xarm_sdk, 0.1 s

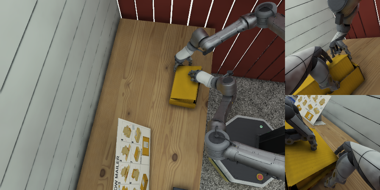R 623 -327 71, -10 18 -98, 87 49 0, 59, tips 10 -1 134, 17 102 135, 7 47 80, -11 44 72. L 538 -254 110, 29 -22 -93, -90 26 -34, 47, tips 12 -8 134, 16 -95 135, 6 -47 81, -11 -44 71. Base. Camera 659 328 1388, 13 -31 -94, -98 -18 -7
right.set_servo_cartesian([623.0, -327.3, 71.4, -179.9, -12.1, 119.2])
right.set_gripper_position(483)
right.move_thumb(10.2, -0.5, 134.0)
right.move_index(16.7, 102.4, 135.4)
right.move_middle(6.8, 46.9, 80.2)
right.move_ring(-10.7, 43.7, 71.6)
left.set_servo_cartesian([537.8, -254.1, 110.3, -159.8, -7.3, -108.6])
left.set_gripper_position(385)
left.move_thumb(11.6, -7.7, 133.9)
left.move_index(16.0, -94.5, 135.5)
left.move_middle(6.0, -47.2, 80.5)
left.move_ring(-10.8, -43.6, 71.1)
base.move(0.0, 0.0, 0.0)

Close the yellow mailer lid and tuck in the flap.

right.set_servo_cartesian([623.1, -327.4, 71.8, -179.9, -12.1, 119.3])
right.set_gripper_position(474)
right.move_thumb(10.2, 0.4, 134.0)
right.move_index(17.5, 99.7, 135.6)
right.move_middle(6.8, 46.9, 80.3)
right.move_ring(-10.7, 43.7, 71.1)
left.set_servo_cartesian([530.7, -252.8, 99.9, -164.3, -7.7, -108.0])
left.set_gripper_position(421)
left.move_thumb(10.7, -4.7, 133.9)
left.move_index(15.9, -98.0, 135.5)
left.move_middle(6.0, -47.1, 81.0)
base.move(0.2, 0.0, 0.0)
